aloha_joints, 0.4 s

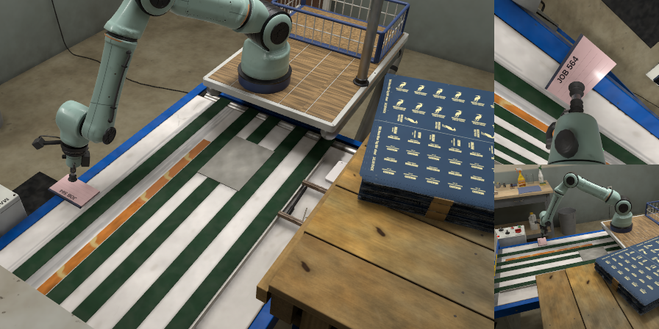R joints 22 57 6 95 -26 14 -135, 862 -329 42, 24 -11 -97, -64 -77 -7, 40. Camera 1451 589 995, -64 -38 -67, -53 85 2
[0.384, 0.999, 0.099, 1.652, -0.457, 0.252, -2.352, 1.00]

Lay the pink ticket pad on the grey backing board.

[0.441, 1.092, 0.188, 1.520, -0.440, 0.424, -2.415, 0.00]
